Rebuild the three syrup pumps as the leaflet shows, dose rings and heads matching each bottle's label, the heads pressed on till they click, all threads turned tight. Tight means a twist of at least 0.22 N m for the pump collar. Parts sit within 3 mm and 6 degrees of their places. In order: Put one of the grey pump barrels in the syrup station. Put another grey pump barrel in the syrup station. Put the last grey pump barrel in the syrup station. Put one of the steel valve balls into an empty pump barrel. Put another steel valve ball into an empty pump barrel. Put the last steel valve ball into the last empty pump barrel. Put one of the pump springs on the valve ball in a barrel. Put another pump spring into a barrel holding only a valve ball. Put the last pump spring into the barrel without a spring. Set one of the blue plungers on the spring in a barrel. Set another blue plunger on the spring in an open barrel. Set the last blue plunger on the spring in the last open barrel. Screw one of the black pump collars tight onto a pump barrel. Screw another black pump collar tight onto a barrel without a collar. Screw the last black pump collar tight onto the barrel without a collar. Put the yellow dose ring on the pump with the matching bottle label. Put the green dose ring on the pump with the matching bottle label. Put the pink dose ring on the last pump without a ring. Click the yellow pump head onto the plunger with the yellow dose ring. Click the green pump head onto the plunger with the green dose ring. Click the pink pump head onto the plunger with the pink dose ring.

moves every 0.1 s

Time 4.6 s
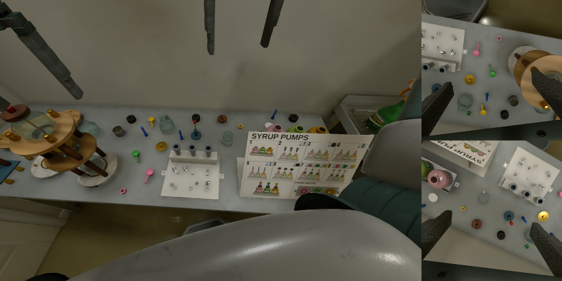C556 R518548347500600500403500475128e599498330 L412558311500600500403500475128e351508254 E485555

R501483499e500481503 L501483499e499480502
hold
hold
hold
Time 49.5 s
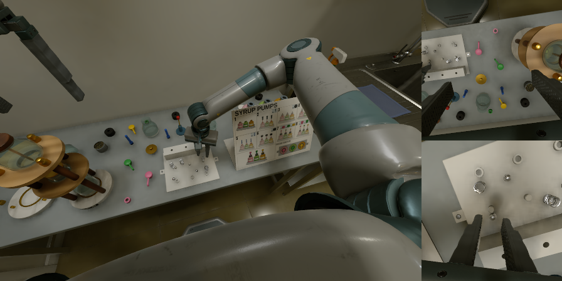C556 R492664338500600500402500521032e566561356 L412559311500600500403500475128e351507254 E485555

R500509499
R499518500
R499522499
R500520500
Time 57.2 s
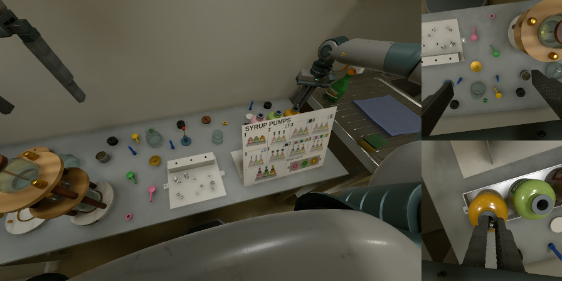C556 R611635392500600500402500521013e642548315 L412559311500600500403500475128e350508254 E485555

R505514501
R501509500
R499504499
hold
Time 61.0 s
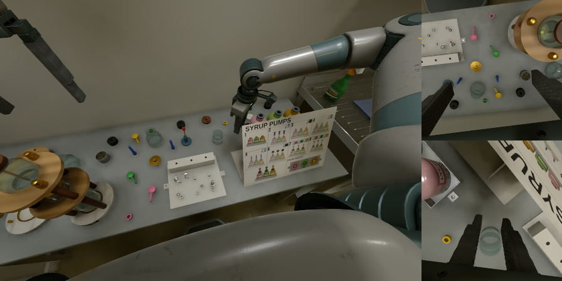C556 R533637356500600500442501418032e612543341 L412560311500600500403500475128e351508254 E485555

R441505465500475500500
R445508461500475500500e442504526
R449511458500475501500e444507522
R454515453500475501500e444509519
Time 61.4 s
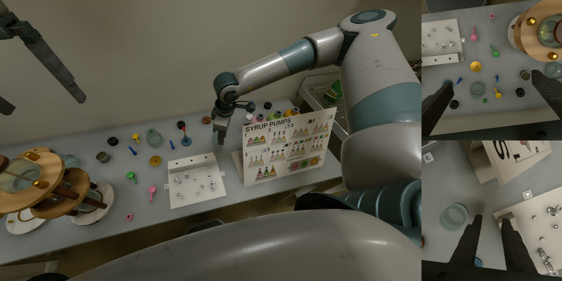C556 R511640341501600501473501404032e593544350 L412560311500600500403500475128e351508254 E485555

R460518449499475501500
R466521446499475501500
R471523444499475500500
R474526443500475500500
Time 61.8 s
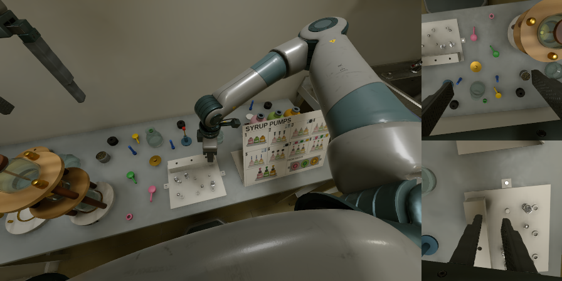C556 R499647323501600500502500400032e574549355 L412560311500600500403500475128e351508254 E485555

R476527443500475500500
R479529447500476501500
R482529455500478501500e452528499
R488529467499483501500e463526496
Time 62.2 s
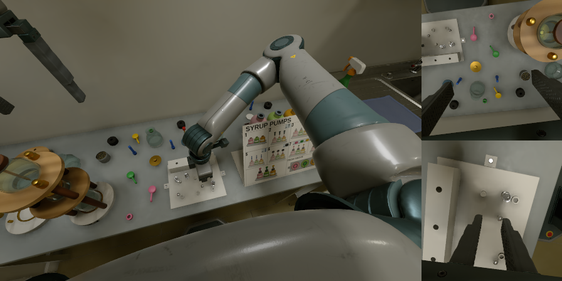C556 R493656308501600501527501404032e554559357 L412560311500600500403500475128e351508255 E485555

R493527480499489500500
R498522491
R500512497500498501500
hold
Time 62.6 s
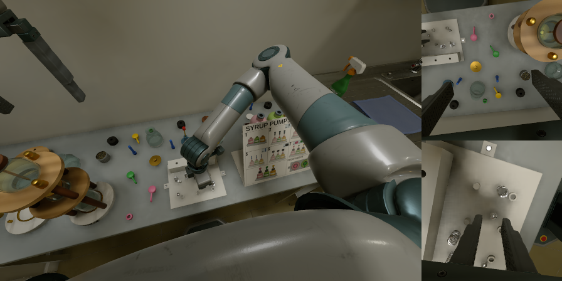C556 R491664303500600500536500407032e548565356 L412559311500600500403500475128e351508254 E485555

hold
hold
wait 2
R502500500
hold
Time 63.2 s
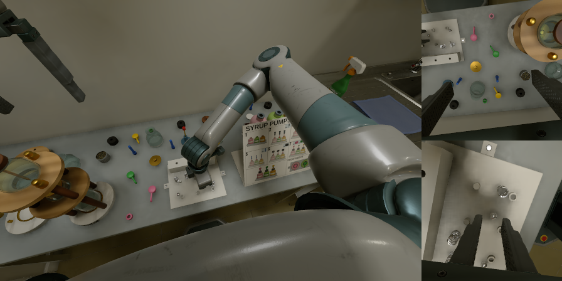C556 R491664303500600500536500407032e549565356 L412559311500600500403500475128e351508254 E485555

hold
R502500500
hold
hold
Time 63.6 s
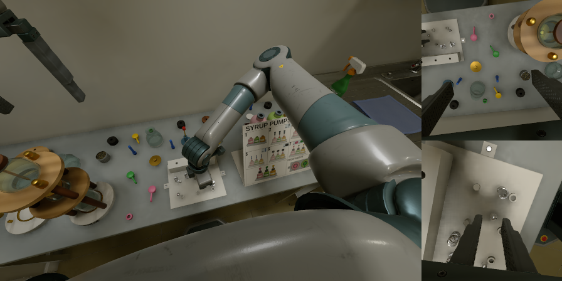C556 R491665304500600500536500407032e549566356 L412559311500600500403500475128e351508255 E485555

hold
R502508498
R502517496
R502522496
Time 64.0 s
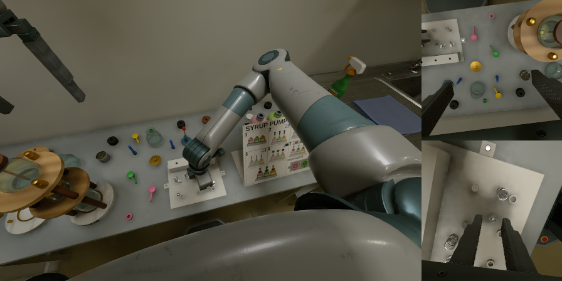C556 R491668303500600500536500407032e549568356 L412559311500600500403500475128e351508255 E485555

R502520498
R502516499
R501513499
R501508499
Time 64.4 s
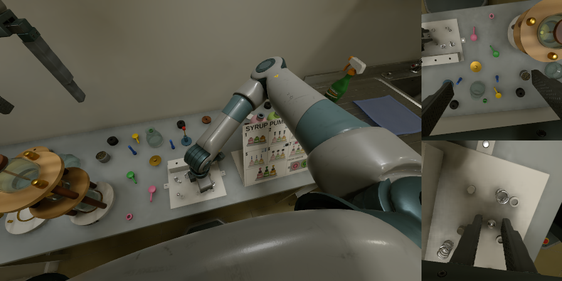C556 R491674303500600500536500407032e549573355 L412559311500600500403500475128e351508254 E485555

hold
hold
hold
R502500499500500500478
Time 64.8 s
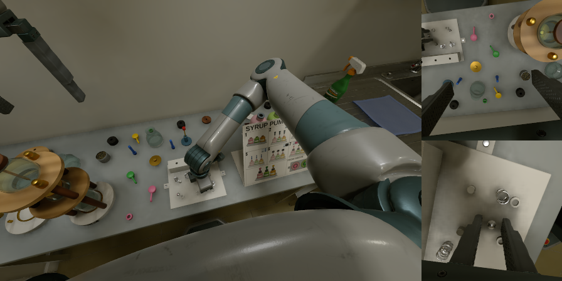C556 R491674303500600500536500407031e549574355 L412559311500600500403500475128e351508255 E485555

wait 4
R501499500
hold
hold
R501484501500502500500
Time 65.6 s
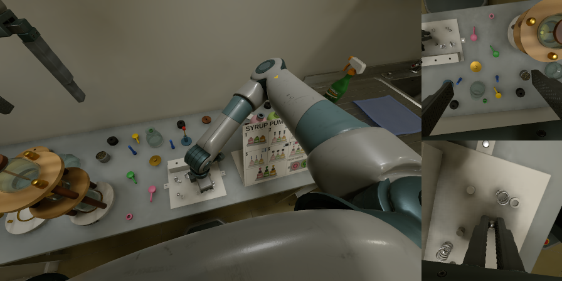C556 R491674303500600500536500407013e549574355 L412559311500600500403500475128e351508254 E485555

R503468504500505500500
R509455514500511500500
R517451525500516500500
R524454538500519500500
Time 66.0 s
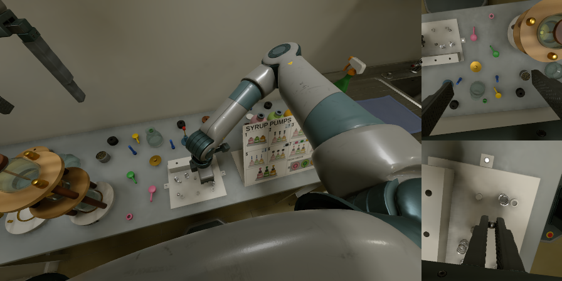C555 R495660309500600500523500403013e555564357 L412559311500600500403500475128e351508255 E485555

R529460547500521500500
R532467552500521500500
R533471554500521500500
R533473555500521500500
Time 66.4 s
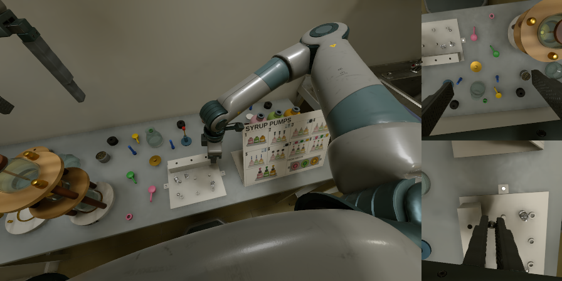C556 R505649326500600500499500400013e576552355 L412559311500600500403500475128e351508254 E485555

R533473556500521500500e554476485
R534474556501522500500e549478484
R535474556501522500500e545481483
R538476554501521500500e543485482
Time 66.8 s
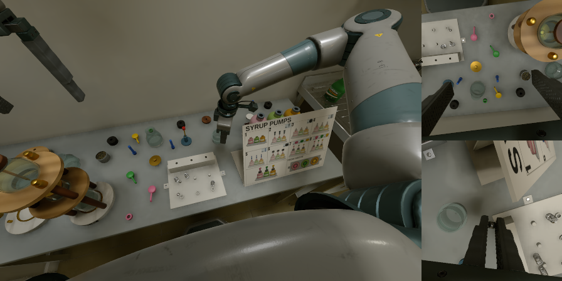C556 R517640346500600500473500404013e595544350 L412559311500600500403500475128e351508254 E485555

R541478552500521500500
R546481548500521500500
R551484544500521499500
R556488539501521499500
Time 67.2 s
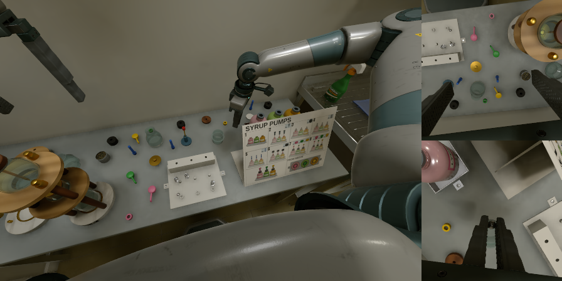C556 R532634362500600499450499413013e609541342 L412559311500600500403500475128e351508254 E485555

R560491535501521499500e540498475
R563494531501521500500
R565496527500521500500
R565498525500522500500
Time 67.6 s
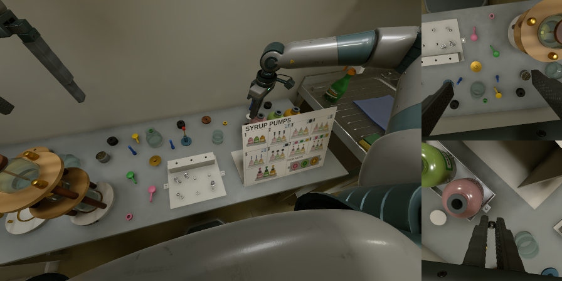C556 R554632373499600500430499428013e624542333 L412559311500600500403500475128e351508254 E485555

R565498525500522499500
R565499525501521499500e525503477
R565500525501521499500
R560502523501519499500
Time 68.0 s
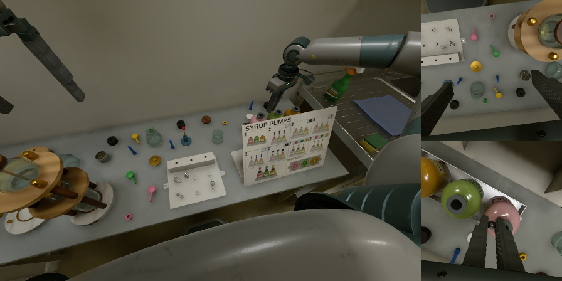C556 R576632382499600500414500448013e634543324 L412559311500600500403500475128e351507254 E485555

R552505519500517499500
R538511514500514499500
R525515509500510500500
R513517505501506500500
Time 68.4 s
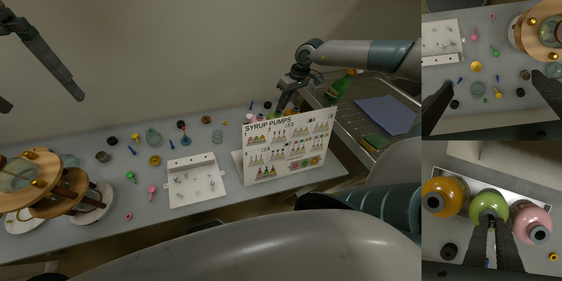C556 R588636387499600499407499462013e637546320 L412559311500600500403500475128e350507254 E485555

R505515501
R501510500
hold
hold
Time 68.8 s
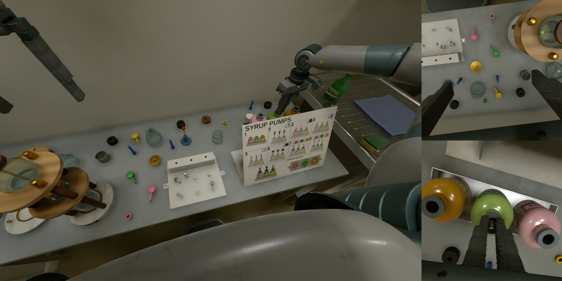C556 R589640387500600500407500464013e637547320 L412559311500600500403500475128e351507254 E485555

hold
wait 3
R498498498
hold
hold
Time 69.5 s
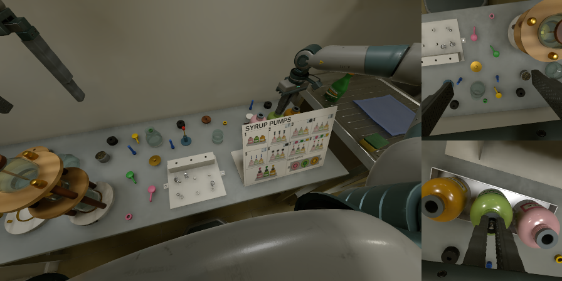C556 R589639387500600500407500464013e637547320 L412559311500600500403500475128e351507254 E485555

hold
hold
R500498499500500500511
hold
hold
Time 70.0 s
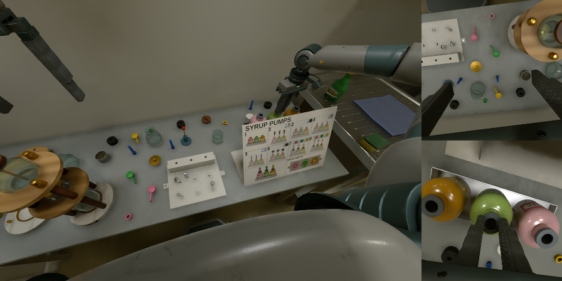C556 R589639387500600500407500464024e637547320 L412559311500600500403500475128e351507254 E485555

hold
R497490498500500499508
R493474496500499499500
R481466490500497500500e497486502
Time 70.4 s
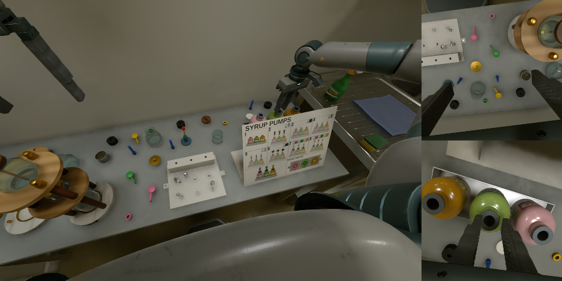C556 R588635386500600500407500463032e637546320 L412559311500600500403500475128e351507254 E485555

R465469481500496500500e494485505
R451481474500495500500e488489512
R443494470500495500500e482493518
R440504469499495500500e478496522
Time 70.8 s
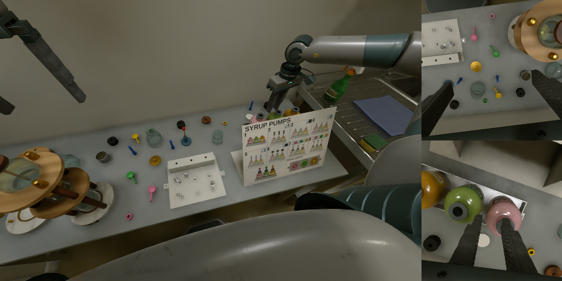C555 R572630379500600501409501458032e635543323 L412560311500600500403500475128e351508255 E485555

R439510469499495500500e474498525
R439511469500495500500e470498527
R440512469500495501500e467500528
R440512468500495501500e463500529
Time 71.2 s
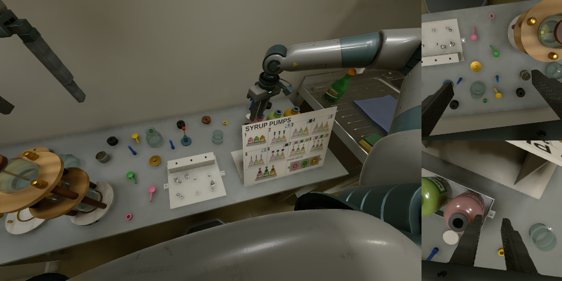C556 R551634369501600501412501453032e625542331 L412559311500600500403500475128e351508254 E485555

R440512468499495501500e459500530
R440512468499495501500
R441512467500495501500
R443512465500494500500
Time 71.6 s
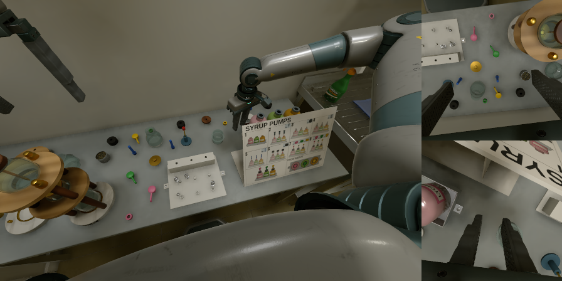C556 R531638358500600500415501447032e611542341 L412559311500600500403500475128e351508254 E485555

R444512462500494500500
R446512460500495501500e446507524
R448512457500495501500e445507522
R450512454500495501500e443510519
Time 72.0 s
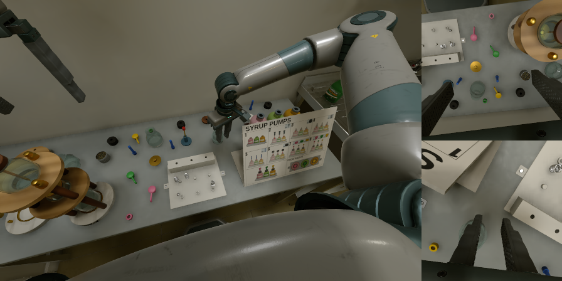C556 R512643345501600500418501442032e593545350 L412560311500600500403500475128e351508254 E485555

R453512452500495501500e441512516
R455513450499495501500
R455512450499495501500
R456512449500495500500
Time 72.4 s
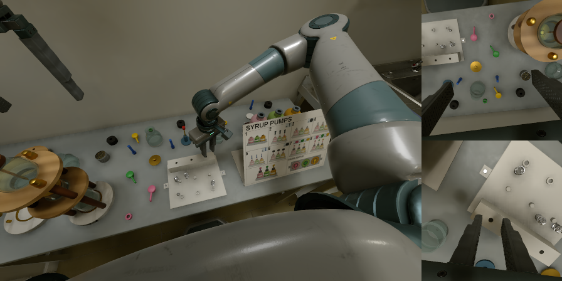C556 R496646328500600500422500437032e573547355 L412558311500600500403500475128e351507254 E485555

R456512449500495500500
R456512449500494501500
R456513449499495501500
R457514450500495501500e431519492
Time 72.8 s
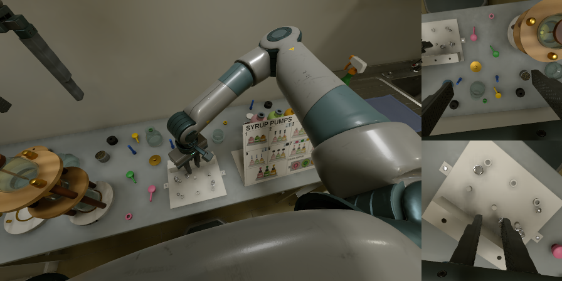C556 R481651312500600500426500433032e549554357 L412558311500600500403500475128e351507254 E485555

R457515450500495500500
R460517454500495500500
R466520459500495501500
R476522470
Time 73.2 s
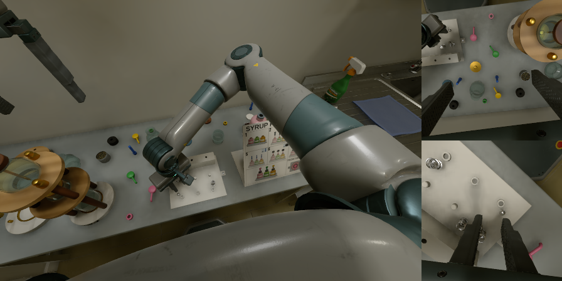C555 R467658297501600501430501429032e527562352 L413560311500600500403500475128e352508255 E485555

R486523482500498501500
R495520492
R499512497
hold
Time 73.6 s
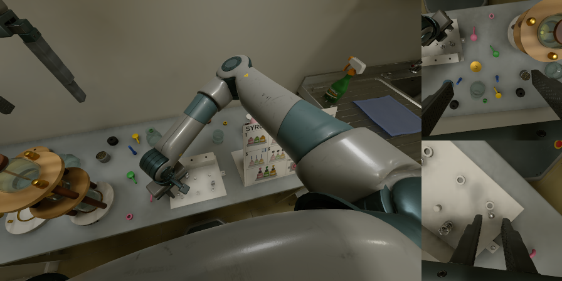C556 R465664294500600500431501428032e521569349 L413560311500600500403500475128e351507255 E485555

hold
hold
hold
hold
R502499500
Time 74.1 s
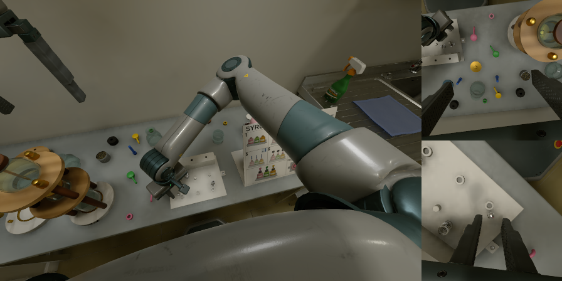C556 R465664294500600500431500428032e521569350 L413560311500600500403500475128e351508255 E485555

R503500500
hold
hold
hold
R502508499
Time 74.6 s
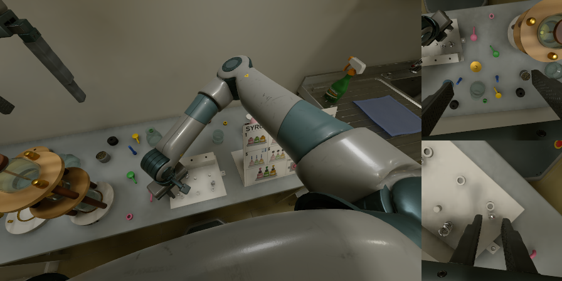C556 R465665294500600500431500428032e522569350 L413560311500600500403500475128e351508255 E485555

R502517499
R502521499
R501520499
R501516500
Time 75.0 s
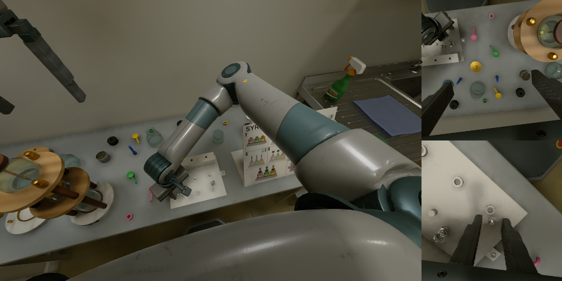C556 R465671294500600500431500428032e522574349 L413560311500600500403500475128e351508255 E485555

R501513499
R501508499
hold
hold
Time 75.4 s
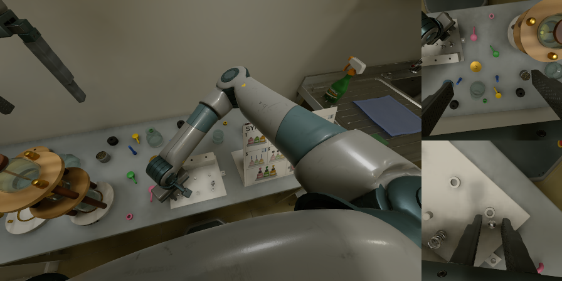C556 R465674294500600500431500428032e522576348 L413560311500600500403500475128e351508255 E485555

hold
R501499499500500500478
hold
hold
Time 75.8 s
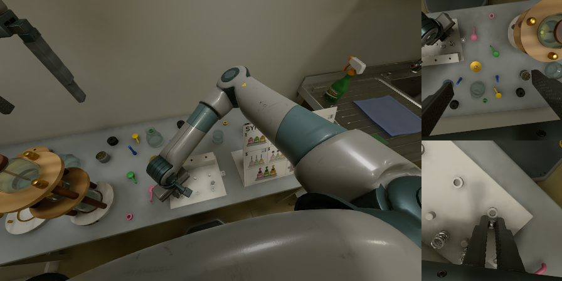C556 R466674294501600501431501428013e521576348 L413560311500600500403500475128e351508254 E485555

R499499496
hold
hold
hold
hold
